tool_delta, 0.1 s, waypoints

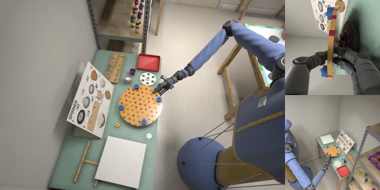R 151 1032 646, -77 1 -64, 1 100 1, 6, tips 0 -16 175, 15 11 174, -15 12 174. Base. Camera 1114, 5 85 52, 100 -6 0

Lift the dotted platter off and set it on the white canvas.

R500488502511501500494t500530483i500484494m500484494 B500500500
